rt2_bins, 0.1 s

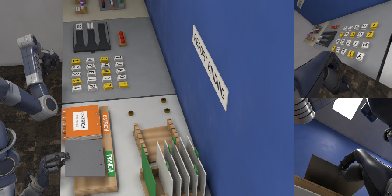R 317 16 943, 97 -7 22, -22 2 97, 0, tips 15 41 124, 24 54 125, 6 54 125, -10 43 56, -22 42 50. L 400 559 997, 0 -1 -100, -76 -65 0, 17, tips 17 -24 106, 17 -70 107, 6 -44 74, -10 -40 66, -22 -40 59. Base. Camera 105 -1282 2135, 32 75 -58, 92 -39 0

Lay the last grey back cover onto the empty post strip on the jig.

0 128 129 127 128 128 128 254 128 128 128 128 128 128 128 128 128 128 128 128 128 128 128 128 128 128 128 128 128 209 128 128 128 128 128 128 128 128 128 128 128 128 128 128 128 128 128 128
